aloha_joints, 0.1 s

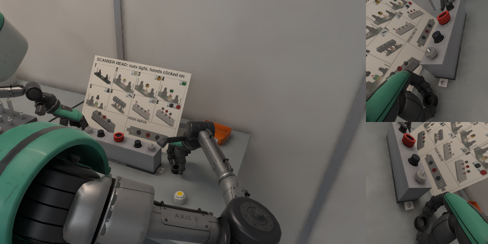R joints 55 60 -53 103 77 -56 -12, 529 -209 23, 0 0 -100, 70 72 -1, 43, tips 15 17 124, 24 75 125, 6 74 125, -10 43 58, -22 41 52. L joints 72 64 -75 104 82 -47 -9, 525 201 18, 0 -1 -100, -70 71 0, 25, tips 15 -26 124, 24 -66 126, 5 -66 125, -10 -43 55, -22 -42 51. Torso joints 223. Base. Camera -136 -461 598, 82 29 -50, 37 -93 5
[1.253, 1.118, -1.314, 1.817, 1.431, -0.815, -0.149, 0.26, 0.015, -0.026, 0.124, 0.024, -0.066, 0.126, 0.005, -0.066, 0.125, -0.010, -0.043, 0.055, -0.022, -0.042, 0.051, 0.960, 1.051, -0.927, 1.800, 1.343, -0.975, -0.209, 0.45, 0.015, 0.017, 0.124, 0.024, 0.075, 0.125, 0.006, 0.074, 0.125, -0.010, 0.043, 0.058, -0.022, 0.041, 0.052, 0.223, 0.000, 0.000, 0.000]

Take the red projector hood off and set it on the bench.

[1.251, 1.117, -1.315, 1.815, 1.430, -0.812, -0.150, 0.11, 0.017, -0.048, 0.117, 0.022, -0.053, 0.122, 0.006, -0.056, 0.121, -0.011, -0.043, 0.056, -0.022, -0.042, 0.050, 1.043, 1.068, -0.922, 1.836, 1.384, -1.049, -0.171, 0.47, 0.015, 0.016, 0.124, 0.024, 0.077, 0.125, 0.006, 0.076, 0.125, -0.010, 0.041, 0.063, -0.021, 0.039, 0.057, 0.223, 0.000, 0.000, 0.000]
